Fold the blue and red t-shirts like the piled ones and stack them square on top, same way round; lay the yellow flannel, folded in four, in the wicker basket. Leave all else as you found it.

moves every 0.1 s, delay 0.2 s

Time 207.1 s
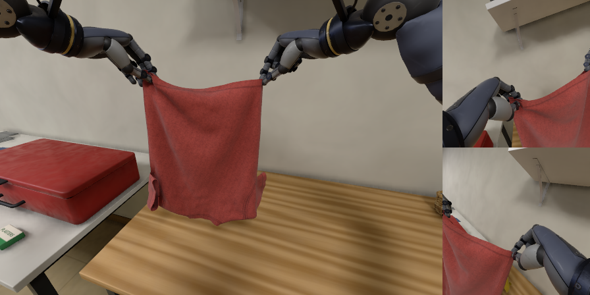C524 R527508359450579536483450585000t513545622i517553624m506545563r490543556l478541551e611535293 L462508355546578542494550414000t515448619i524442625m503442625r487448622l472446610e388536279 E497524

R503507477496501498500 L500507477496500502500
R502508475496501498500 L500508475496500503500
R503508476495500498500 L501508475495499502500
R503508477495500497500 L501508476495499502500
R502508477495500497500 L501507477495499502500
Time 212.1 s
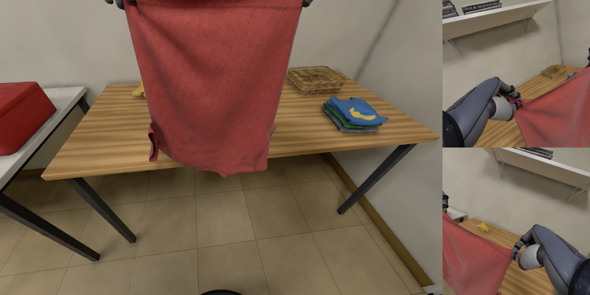C545 R536508339457586528486463592000t513545622i517553624m506545563r490543556l478541551e620526283 L468508338541586530488537408000t515448619i524443625m503442625r487448622l472446610e386527280 E500545

hold
hold
hold
hold
hold
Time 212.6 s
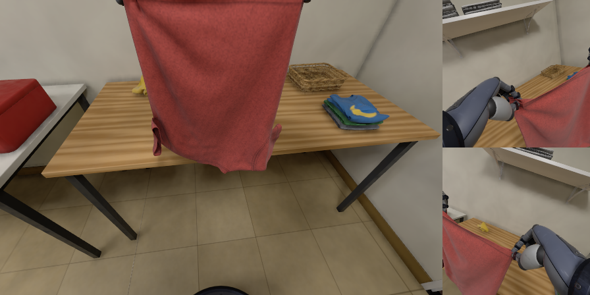C545 R536507339457586528486463592000t513545622i517553624m506545563r490543556l478541551e620526283 L468508338541586530488537408000t515448619i524443625m503442625r487448622l472446610e386527280 E500545

hold
hold
hold
hold
hold
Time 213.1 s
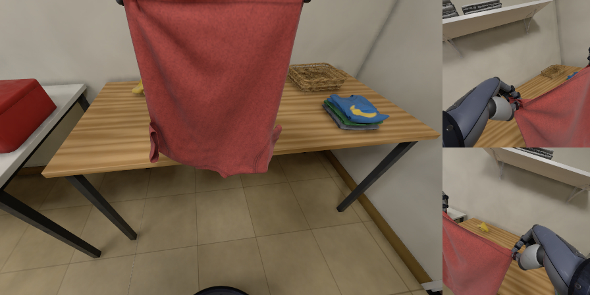C545 R536507339457586528486463592000t513545622i517553624m506545563r490543556l478541551e620526283 L468508338541586530488537408000t515448619i524443625m503442625r487448622l472446610e386527280 E500545

hold
hold
hold
hold
hold
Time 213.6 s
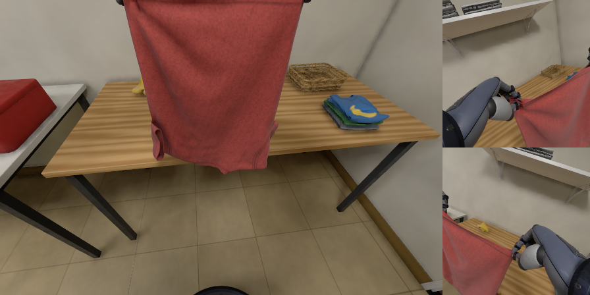C545 R536507339457586528486463592000t513545622i517553624m506545563r490543556l478541551e620526283 L468508338541586530488537408000t515448619i524443625m503442625r487448622l472446610e386527280 E500545

hold
hold
hold
hold
hold
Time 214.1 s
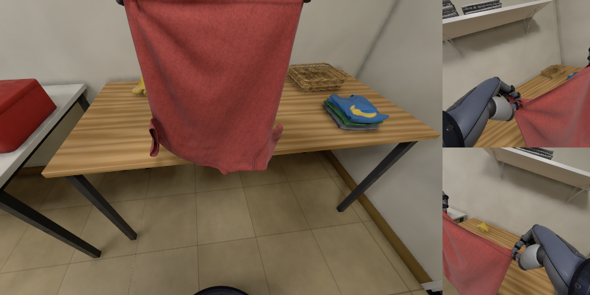C545 R536507339457586528486463592000t513545622i517553624m506545563r490543556l478541551e620526283 L468508338541586530488537408000t515448619i524443625m503442625r487448622l472446610e386527280 E500545

hold
hold
hold
hold
hold
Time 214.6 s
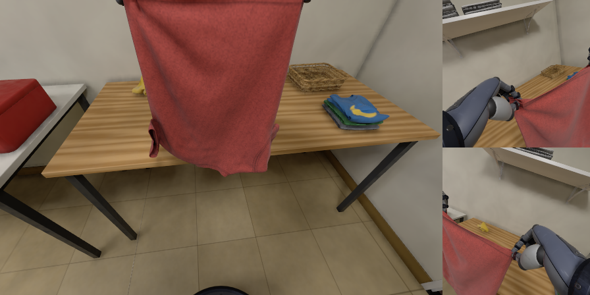C545 R536507339457586528486463592000t513545622i517553624m506545563r490543556l478541551e620526283 L468508338541586530488537408000t515448619i524443625m503442625r487448622l472446610e386527280 E500545

hold
hold
hold
hold
hold
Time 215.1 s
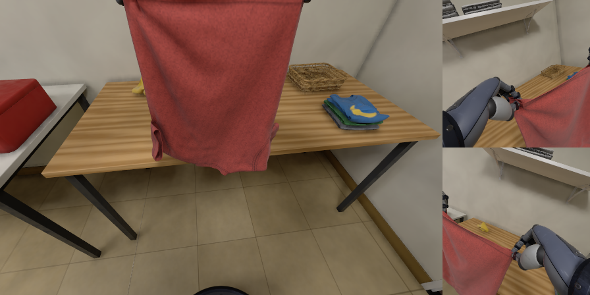C545 R536507339457586528486463592000t513545622i517553624m506545563r490543556l478541551e620526283 L468508338541586530488537408000t515448619i524443625m503442625r487448622l472446610e386527280 E500545

hold
hold
hold
hold
hold
hold
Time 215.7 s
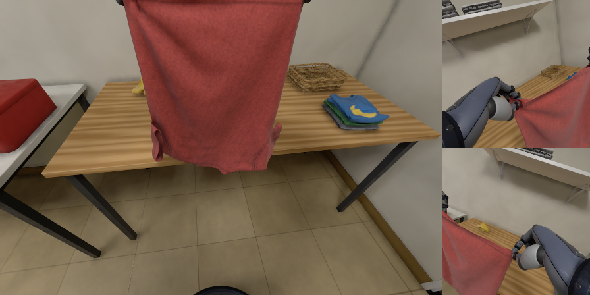C545 R536507339457586528486463592000t513545622i517553624m506545563r490543556l478541551e620526283 L468508338541586530488537408000t515448619i524443625m503442625r487448622l472446610e386527280 E500545

hold
hold
hold
hold
hold
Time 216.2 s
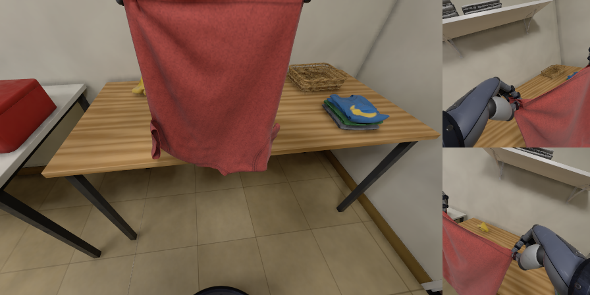C545 R536507339457586528486463592000t513545622i517553624m506545563r490543556l478541551e620526283 L468508338541586530488537408000t515448619i524443625m503442625r487448622l472446610e386527280 E500545

hold
hold
hold
R500509500499501499500 L500509500499499501500
R500519500498501498500 L500519500498499502500
R501529500498502496500 L500529500497498504500
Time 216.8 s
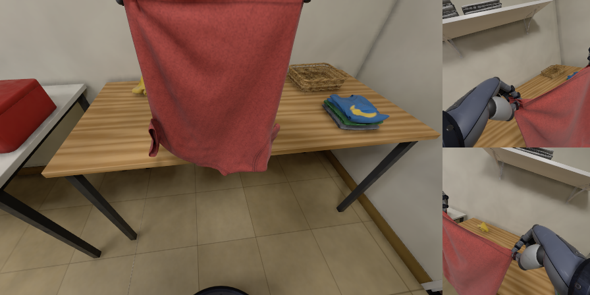C545 R536508339458586528486463592000t513545622i517553624m506545563r490543556l478541551e620526283 L468508338541586530488537408000t515448619i524443625m503442625r487448622l472446610e386527280 E500545

R501535500497503495500 L501535500497497505500
R501538500497503495500 L501538500497497504500
R501538501497502495500 L501538500496498504500
R500538501496502495500e504509498 L500538500496498504500e496508499
R500538501496503496500e503507499 L500538501496498505500e497507499
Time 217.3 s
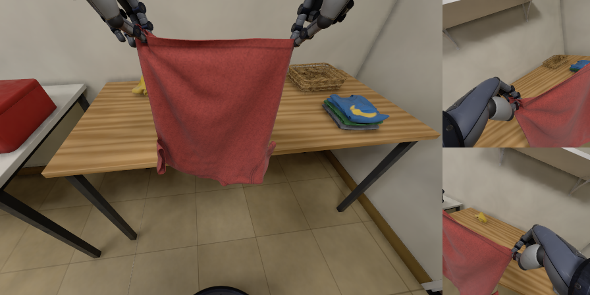C545 R536525339465590526487468594000t513545622i517553624m506545563r490543556l478541551e623531282 L468525338534590527490532406000t515448619i524443625m503442625r487448622l472446610e383532280 E500545

R500538501496503496500e503508500 L500538501496498505500
R500539502496502496500 L501538502496498504500
R500539505496502496500 L501538504496498504500
R500539508496502496500 L500539507496497504500
R499538510496502497500 L500539510496498504500
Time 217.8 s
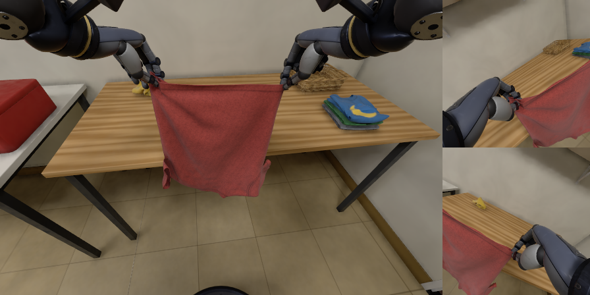C545 R537546340474594520489476597000t513545622i517553624m506545563r490543556l478541551e624536282 L468546339526594521492524403000t515448619i524443625m503442625r487448622l472446610e382537280 E500545

R499538511495502497500 L500538512496498503500
R500536512495502496500 L500536513495498503500e505509508
R500534514496502496500 L500534514496498503500e505509508
R500532517496501497500 L500531517496498503500e507509510
R500530520496501498500 L500531520495499503500e508509511
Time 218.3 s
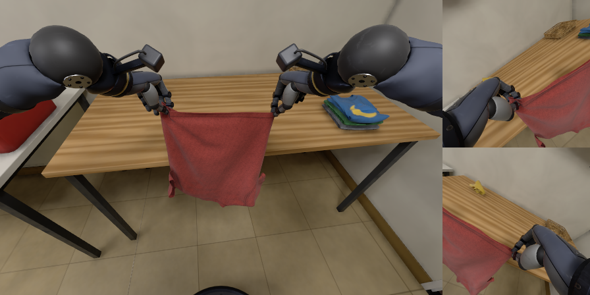C545 R537567345481597513492485599000t513545622i517553624m506545563r490543556l478541551e623542286 L468567344519597513494515401000t515448619i524443625m503442625r487448622l472446610e383543284 E500545

R500529525495501498500 L500529525495499502500e509510512
R500529528494502498500 L500528529495499501500e511509513
R499526532494502499500 L500526532494498501500
R499525533494501499500 L500525533494498501500
R500523534495501499500e481505517 L500523534494499501500
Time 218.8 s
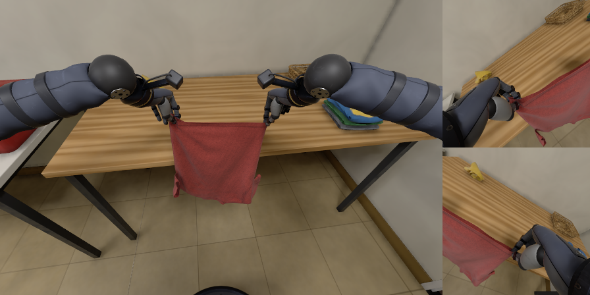C545 R537583358485599504494495600000t513545622i517553624m506545563r490543556l478541551e618548293 L467583357515599504496505400000t515448619i524443625m503442625r487448622l472446610e388548290 E500545

R500520534495501499500e482503515 L500520534495499501500
R500517534495501499500 L500518534495499501500
R500517534495502499500 L500516534495499502500
R499515536495502498500 L500515535495498502500
R499514537495501498500 L500514537496498502500
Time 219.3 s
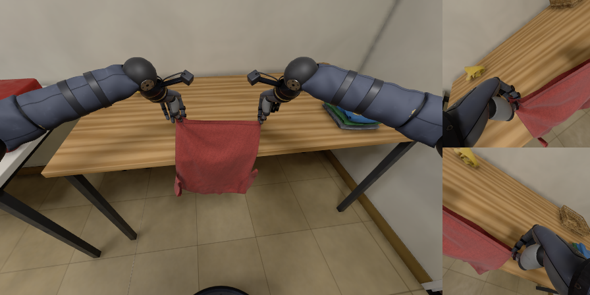C545 R537594376487599493495507600000t513545622i517553624m506545563r490543556l478541551e608551302 L467594375514599493498493400000t515448619i524443625m503442625r487448622l472446610e398552299 E500545

R500512538496501499500e483504510 L500512538496499501500e534501518
R500511537496502499500 L500511537496499501500e537501517
R500507531496501498500 L501507530497499501500e534502515
R498504521 L500505521498499501500e526501510
R500501510500501499500 L499502511
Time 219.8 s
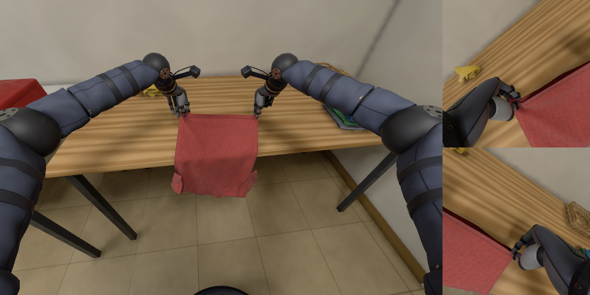C545 R536601395489598483498516599000t513545622i517553624m506545563r490543556l478541551e590553311 L467601394511598484500484401000t515448619i524443625m503442625r487448622l472446610e415554309 E500545

hold
hold
hold
hold
hold
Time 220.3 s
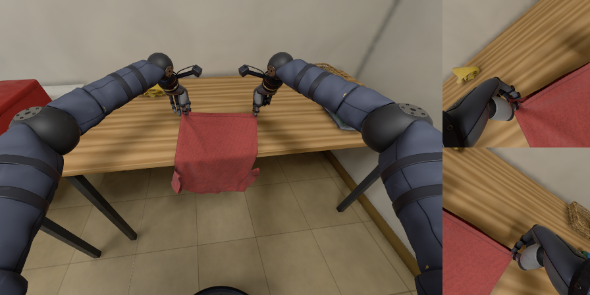C545 R536603399490598483499517598000t513545622i517553624m506545563r490543556l478541551e583554314 L467603398511598483501483401000t515448619i524443625m503442625r487448622l472446610e422555312 E500545

hold
hold
hold
hold
hold
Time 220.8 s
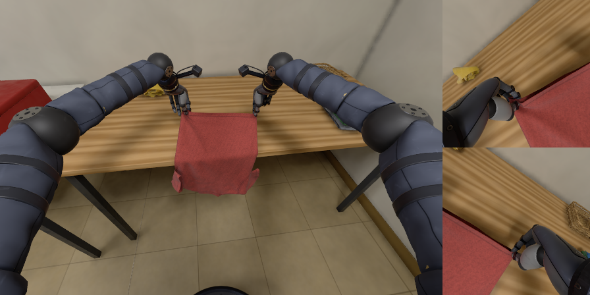C545 R536603399490598483499517598000t513545622i517553624m506545563r490543556l478541551e583554314 L467603398511598483501483401000t515448619i524443625m503442625r487448622l472446610e422555312 E500545

R500500500
hold
hold
hold
hold
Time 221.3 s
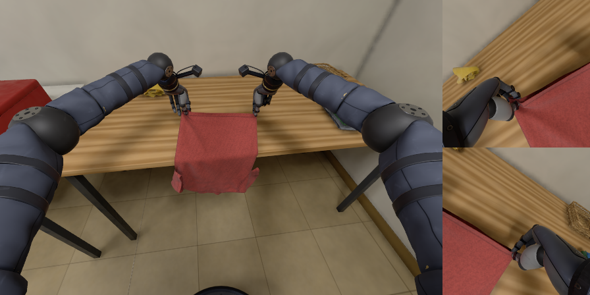C545 R536603399490598483499517598000t513545622i517553624m506545563r490543556l478541551e583554314 L467603398511598483501483401000t515448619i524443625m503442625r487448622l472446610e422555312 E500545

hold
hold
hold
hold
hold
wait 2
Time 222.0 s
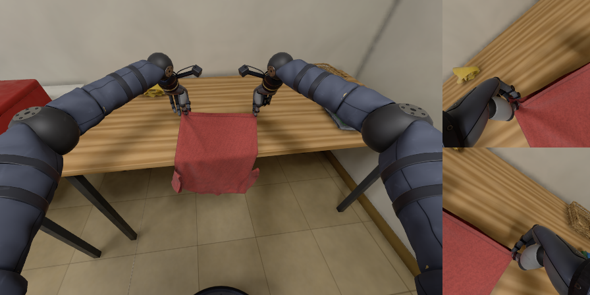C545 R536603399490598483499517598000t513545622i517553624m506545563r490543556l478541551e583554314 L467603398511598483501483401000t515448619i524443625m503442625r487448622l472446610e422555312 E500545

hold
hold
B504500500
B516500500
B530500500
B543500500
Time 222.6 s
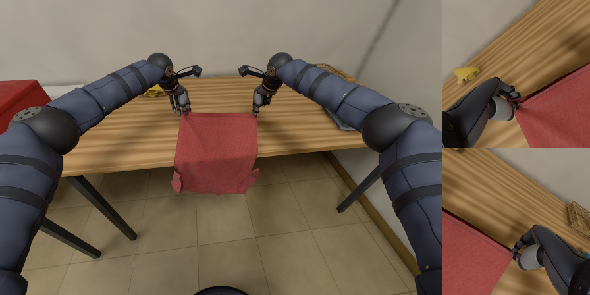C545 R536602399490598483499517599000t513545622i517553624m506545563r490543556l478541551e583554314 L467602398511598483501483401000t515448619i524443625m503442625r487448622l472446610e422555312 E500545

B551500500
B554500500
B551500500
B544500500
B533500500
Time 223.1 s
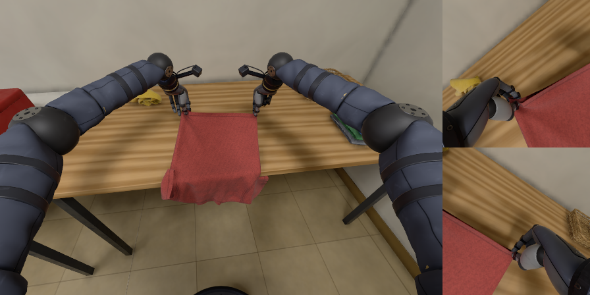C545 R536603399490598483499517598000t513545622i517553624m506545563r490543556l478541551e583554310 L467603398511598483501483402000t515448619i524443625m503442625r487448622l472446610e422555308 E500545

B519500500
L500497497
hold
hold
hold
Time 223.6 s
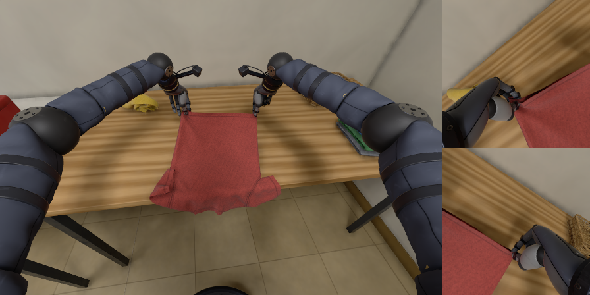C545 R536603399490598482499518598000t513545622i517553624m506545563r490543556l478541551e583554313 L467603398511598483501482402000t515448619i524443625m503442625r487448622l472446610e422555311 E500545

hold
L500501502
R500499499
hold
hold
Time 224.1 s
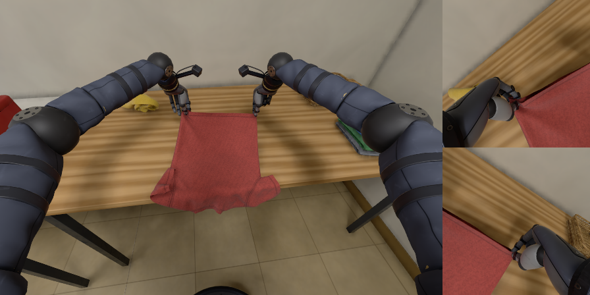C545 R536603399490598483499517598000t513545622i517553624m506545563r490543556l478541551e583554313 L467603398511598483501483402000t515448619i524443625m503442625r487448622l472446610e422555311 E500545

hold
hold
L500500499
hold
B505500500
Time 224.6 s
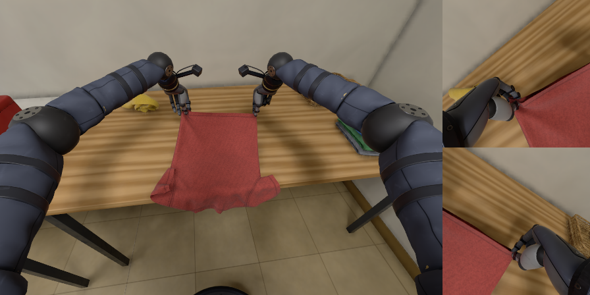C545 R536603399490598483499517598000t513545622i517553624m506545563r490543556l478541551e583554314 L467603398511598483501483401000t515448619i524443625m503442625r487448622l472446610e422555312 E500545

B517500500
B531500500
B543500499
B552500499
B556500499
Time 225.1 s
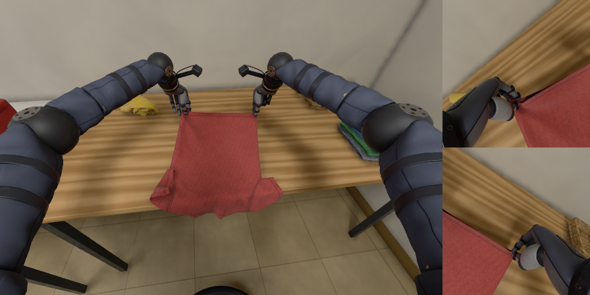C545 R536602399490598483499517599000t513545622i517553624m506545563r490543556l478541551e583554312 L467602398511598484501483401000t515448619i524443625m503442625r487448622l472446610e422555310 E500545

B554500500
B548500500
B538500500
B524500500
hold
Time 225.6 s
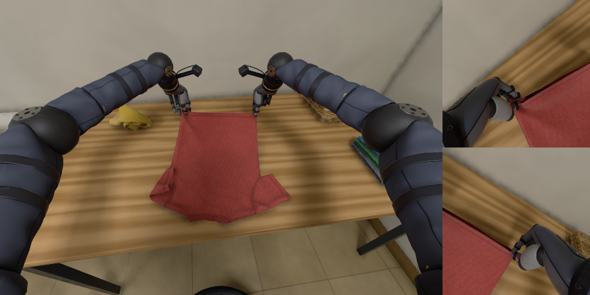C545 R536603399490598482499518598000t513545622i517553624m506545563r490543556l478541551e583554311 L467603398511598483501483402000t515448619i524443625m503442625r487448622l472446610e422555309 E500545

hold
hold
hold
hold
hold
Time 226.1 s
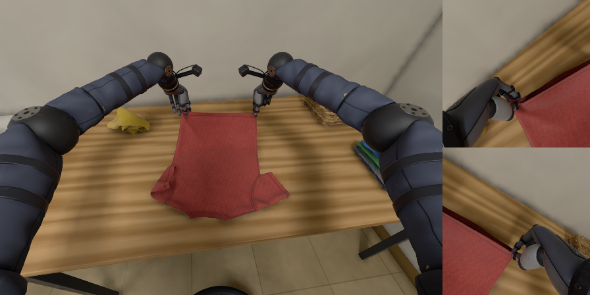C545 R536602399490598483499517599000t513545622i517553624m506545563r490543556l478541551e583554315 L467602398511598484501483401000t515448619i524443625m503442625r487448622l472446610e422555313 E500545

hold
hold
hold
hold
hold
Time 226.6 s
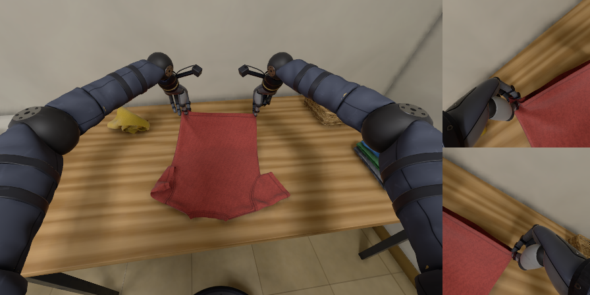C545 R536603399490598483499517599000t513545622i517553624m506545563r490543556l478541551e583554314 L467602398511598483501483401000t515448619i524443625m503442625r487448622l472446610e422555312 E500545

hold
hold
R500505502499500500500 L500504502499500500500
R501511505498500500500 L500511505498500501500
R501518507496500500500 L501518507496500501500
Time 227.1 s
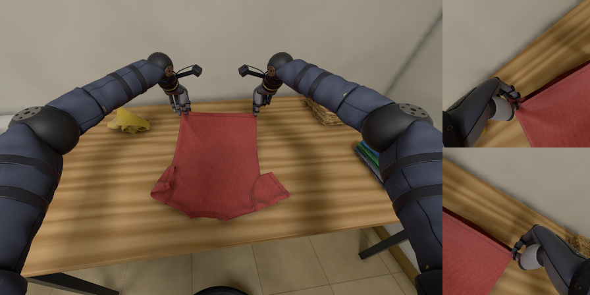C545 R536603399490598483499517598000t513545622i517553624m506545563r490543556l478541551e583554314 L467603398511598483501483401000t515448619i524443625m503442625r487448622l472446610e422555312 E500545

R502521508496500499500 L500522509496500501500
R500523508496500499500 L501524508496500501500
R500523507497500499500 L500523507497501501500
R500523506497500498500 L501523507497501502500
R500523505497500498500 L500523506498500502500
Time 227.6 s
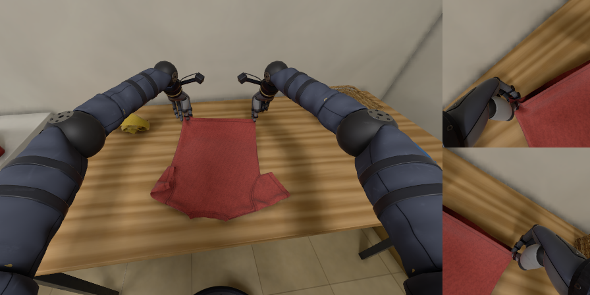C545 R537613403491597476499524597000t513545622i517553624m506545563r490543556l478541551e573558316 L467613402510597476501476403000t515447619i524443625m503442625r487448622l472446610e432559314 E500545

R499519504 L501518504499500501500
R500513502 L499513502499500501500
R500506501500499499500 L500506501
hold
hold
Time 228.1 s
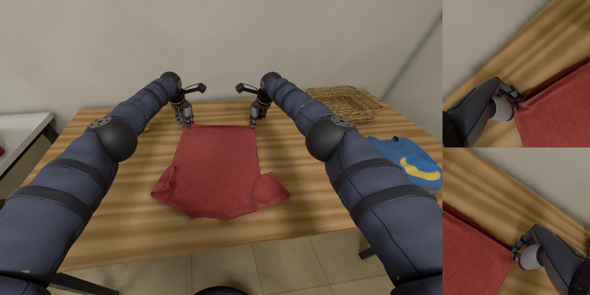C545 R537623404493596472499528596000t513545622i517553624m506545563r490543556l478541551e559563316 L467623404508596472501472404000t515447619i524443625m503442625r487448622l472446610e448563315 E500545

hold
hold
hold
hold
R501499500
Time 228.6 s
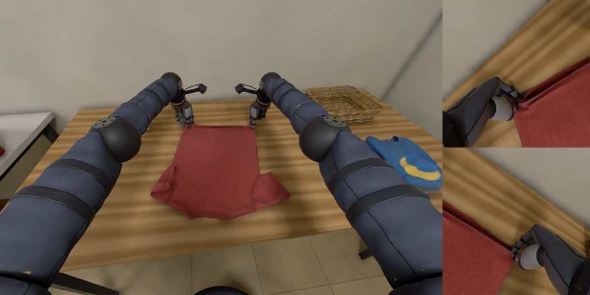C545 R537623405493596472499528596000t513545622i517553624m506545563r490543556l478541551e555563316 L467623404507596473501473404000t515447619i524443625m503442625r487448622l472446610e449563315 E500545

hold
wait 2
E500507
E500523
E500539
E500542
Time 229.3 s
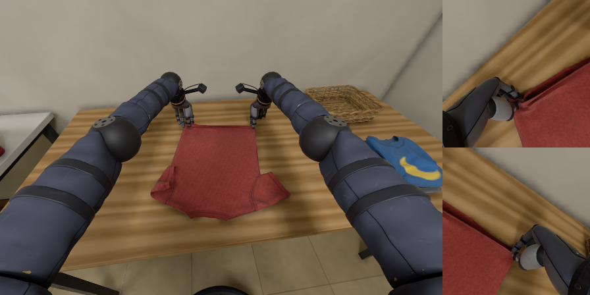C546 R537623405493596472499528596000t513545622i517553624m506545563r490543556l478541551e555563316 L467623404507596473501473404000t515447619i524443625m503442625r487448622l472446610e449563315 E500545

hold
hold
hold
hold
hold
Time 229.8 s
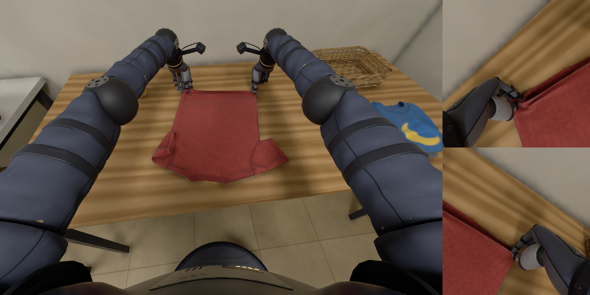C555 R537619407493596472499528596000t513545622i517553624m506545563r490543556l478541551e555559318 L467619406507596473501473404000t515447619i524443625m503442625r487448622l472446610e450560317 E500555

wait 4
Rt507531482i507468479 Lt505478487i495521491
Rt505519491i504478489m500500502r500499502l500500502 Lt503489495i496514495m501508497r500498500l500498500
R499500499501501500500t503500500i500497498m500499505r500498506l500499503 Lt501508503i495504498m501502499r500494500l500495500
Rt502490502i499506501m500499510l501498507 L501499499501500500500t500518506i494497500m501499500r500493500l501494500
R501500499501500500500t503487502i499509501m500499508r500499504l500499504 Lt501523506i497496500m501497500r500493500l500494500
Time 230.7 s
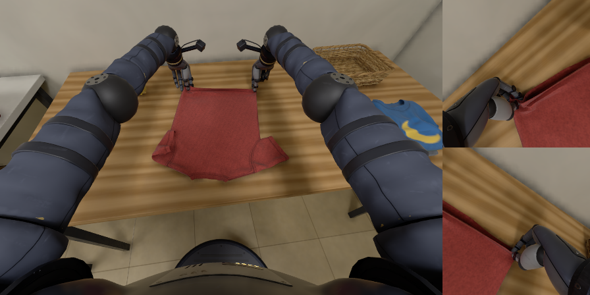C555 R537619407493596473499527596000t513545622i517553624m506545564r490543557l478541552e556559318 L467619406507596473501473404000t515447619i526444625m503442625r487447622l472445610e450560317 E500555

R499499500t503487502i498509501r500500502 L500500499502500500500t501523505i497497499l500495500
R499499500502500500500i499506501m500500502r500500502l500500502 L499500500t500511501i499496500m500496500r500496500l500495500
R499499500503500500500t500498500i500502500m500500502r500500502 L499499500502500500500t500502500m500498500r500497500
R501499500503500500500t500498500i500502500r500500502 L501498500502500500500t500500499i501497501m500497500r500496500l500496500
R501498502503500500500r500500502l501500501 L500499501503500500500i500498500
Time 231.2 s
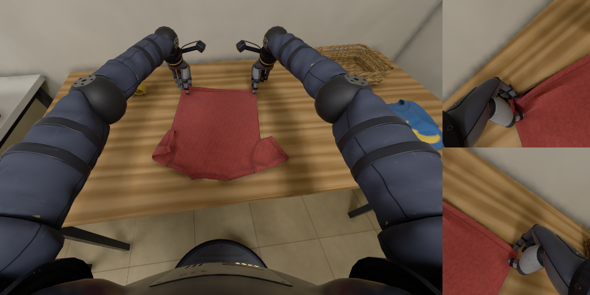C555 R537619407493597475500525597008t516530624i515563625m507544573r490541563l478540558e563560318 L468619406507597475501475403019t515472625i521438625m504438625r487438622l472436610e444560317 E500555

R500498504504500500500t500497500i500504500 L500499504504500500500t500502500i500496500m500496500r500496500l500497500
R500498508506500500500r500499501 L499498508506500500500
R501497510507500499500t500497500i500504500r500499501 L499497510508500501500t500503500i500496500m500496500r500496500l500497500
R502496509508500499500 L499496509508500501500r500498500
R501493506508500499500t500496500i500503500 L499493506507500501500t500504500i500497500m500497500r500497500l500496500
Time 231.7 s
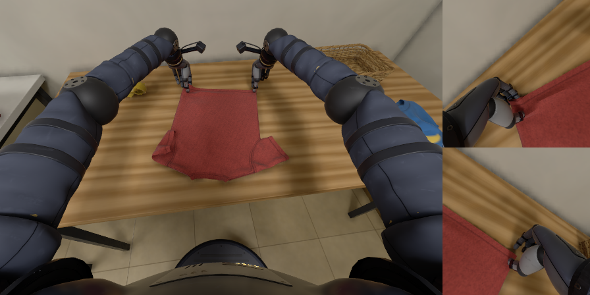C555 R537618410494598483500517599013t515528624i516566625m507544575r490541566l479540559e568560318 L467618409507598483501483401024t515472624i521434625m504434625r487433622l472432610e439561317 E500555

R502488501507500499500e520493498 L498488502507500501500
R503481498506500499500t500496500i500503500e521487497 L498482498506501501500t500504500i500497500m500497500r500497500l500496500e476488497
R505476497505500499500 L496476496505500501500
R504475496504500500500i499502500 L496473496504500500500i500498500m500498500r500498500
R503477496503500500500 L495477497503500500500
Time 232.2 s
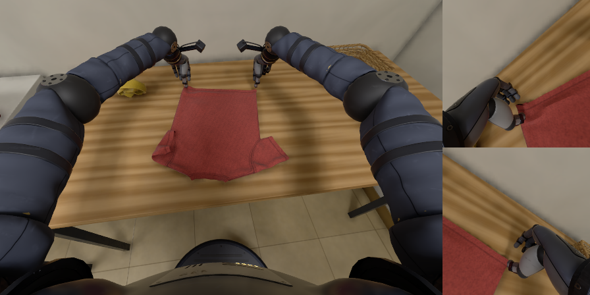C555 R539612412496600496500504600019t515523624i516570625m507544575r490540566l479540559e575557317 L466612411504600496501496400033t515477624i521429625m504429625r487429622l472426610e431559316 E500555

R502481497502499499500 L494482496502501501500
R500486497i500501500 L492485494501502501500
R499488497500498499500 L489487491500503500500
R498488497500497500500 L488489489500505500500
R498489496500496500500 L486489486500507500500
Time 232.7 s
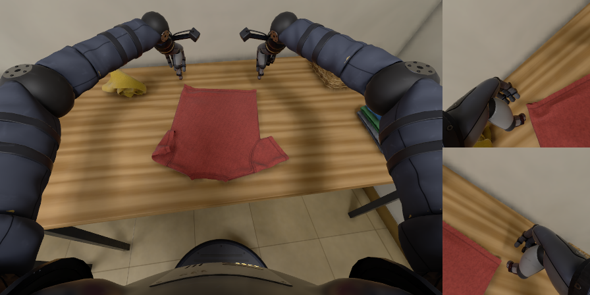C555 R540602410497600500499500600021t515522624i515572625m507544575r490540566l479540559e582552316 L463601409503600500499500400036t515478624i521428625m504428626r487427622l472426610e422553314 E500555

R498490496500495499500 L483490483500508501500
R498490496500494499500 L481490481500510501500
R497490495501493500500 L479491479500511500500
R496491495501492500500 L477492477500513500500
R495492495500491500500 L475493475500514500500
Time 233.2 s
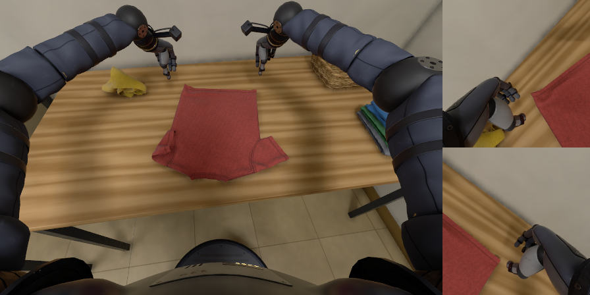C555 R539596408498600501490499599021t515522624i515572625m507544575r490540566l479540559e584550315 L454596400502600501484501401036t515478624i521428625m504428626r487427622l472426610e408551308 E500555

R494494495500490499500 L473493473500515500500e468499477
R493495495500490499500 L471495470499516501500e469499475
R493495495499489499500 L470495469499518501500e471502473
R492496494499488500500 L469496467499519500500e472504471
R492498494500489500500 L470498469499518500500e476502473
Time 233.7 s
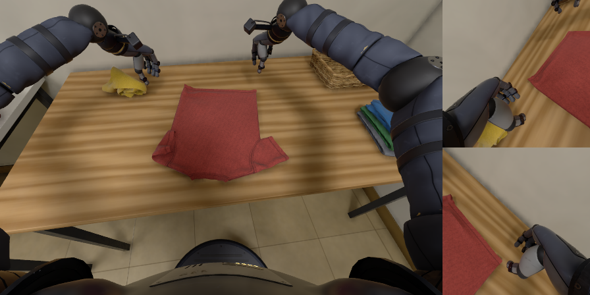C555 R536593405499600501472499596021t515522624i515572625m507544575r490540566l479540559e586549314 L440593385501600501458501409036t515478624i521428625m504428626r487427622l472426610e391552296 E500555

R494499495500492499500 L476499475499514501500
R496499498500495499500 L484500484499509501500
R498500499499497500500 L493500492499504500500
R500501500
hold
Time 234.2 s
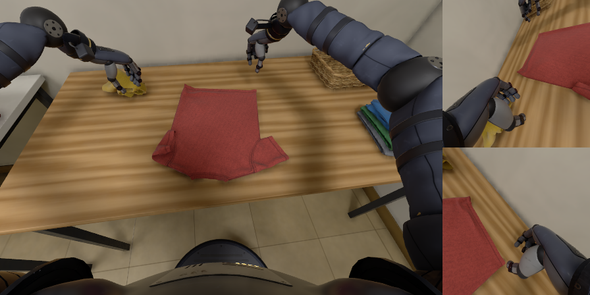C555 R532591403500600500458500591021t515522624i515572625m507544575r490540566l479540559e586549315 L428592372500600500437500423036t515478624i521428625m504428626r487427622l472426610e380553283 E500555

L501500500500500500500
Rt500499500i500501500
Rt500494501i500508501m499501505r500499503l500499501 L500500500
Rt500482502i501518502m498507527r500498518l501496509
Rt500473500i503527500m497534546r498519546l500505533
Rt500473498i504521499m496556542r497550552l496534547
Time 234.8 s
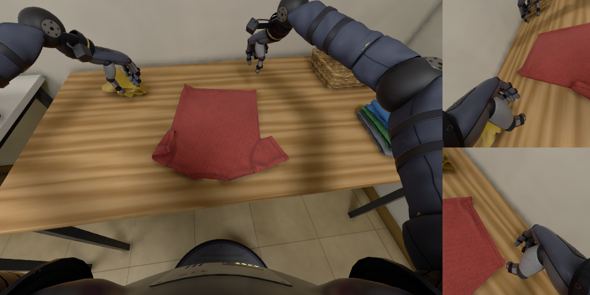C555 R532592403500600499457501590027t515518625i515577626m506544578r490539568l479539560e586550315 L428592372500600500436500423036t515478624i521428625m504428626r487427622l472426610e380553283 E500555

Ri505515497m500546523r497562534l491564533
Rm501528504r500545510l494554512
Rm501514499r500522499l497529496
Rm500509499r500510498l500512495
Rr500506499
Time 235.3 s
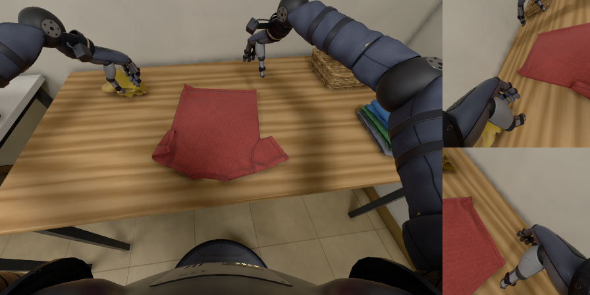C555 R532592403500600499457501590096t515489623i521605624m504599626r487599623l472596607e586550315 L428592372500600500436500423036t515478624i521428625m504428626r487427622l472426610e380553283 E500555

hold
Rl499503498 B506500500
B519500500
B532500500
B536500500
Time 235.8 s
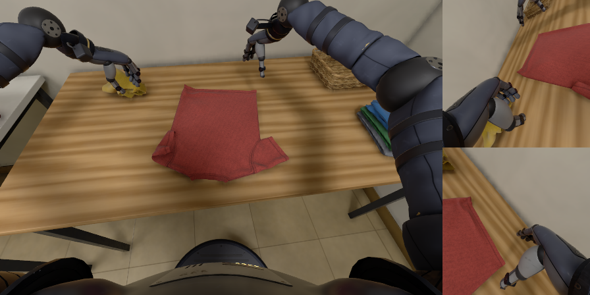C555 R532591404500600500457500590096t515488623i521606624m504606625r488607622l472602604e586550315 L428591373500600500436500423036t515478624i521428625m504428626r487427622l472426610e380553283 E500555

B529500500
B514500500
hold
R500493490502500500500
hold
